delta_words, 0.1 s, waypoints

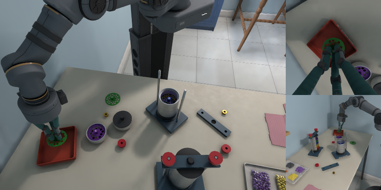R -326 594 257, -12 98 -14, -20 12 97, 11. Base. Camera 657, -2 81 59, 100 2 0

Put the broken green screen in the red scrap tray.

R right 4 down 30 tipaway 1 close 5 B500500500
